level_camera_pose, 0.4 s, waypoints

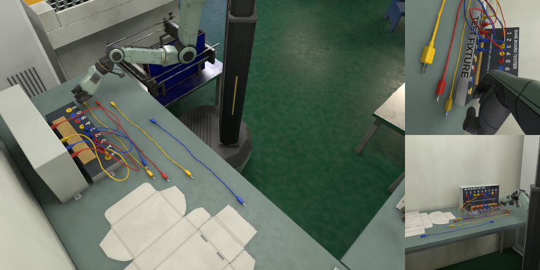R -577 932 995, -79 60 8, -10 0 -100, 12, tips 22 34 129, 23 79 130, 8 52 90, -13 48 80. Base. Camera 1761, 0 78 63, 100 0 0
R356733499421560508490500400012t500500500i500500500m500500500r500500500 B500500500

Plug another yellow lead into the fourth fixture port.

R355738500421561508490500400013t500499500r500500499
